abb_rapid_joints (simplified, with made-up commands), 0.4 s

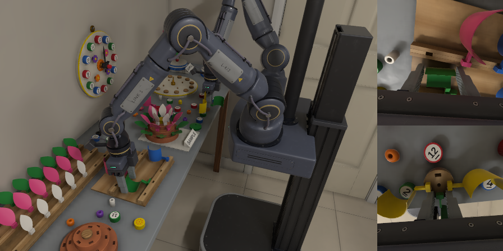R joints -6 36 1 134 -58 24 65, 313 -161 33, -1 1 -100, -4 -100 -1, 20. L joints 17 42 -22 90 -7 46 -21, 421 439 25, -13 -3 -99, 10 -99 2, 57. Torso joints 527. Base. Camera 52 1056 680, 24 -81 -53, -95 -31 4
T_ROB_R: MoveAbsJ [-6.2,35.8,0.6,133.8,-58.0,23.6,64.9], v10, fine, tool0;
T_ROB_R: g_MoveTo 19.8;
T_ROB_L: MoveAbsJ [16.7,42.2,-22.0,90.2,-6.7,46.1,-21.4], v10, fine, tool0;
T_ROB_L: g_MoveTo 56.6;
Set_torso [526.7];
Set_base [0.0,0.0,0.0];

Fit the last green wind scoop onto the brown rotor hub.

T_ROB_L: MoveAbsJ [16.9,42.3,-21.9,90.1,-6.8,46.1,-21.9], v10, fine, tool0;
T_ROB_L: g_MoveTo 37.4;
Set_base [-0.1,0.1,0.0];
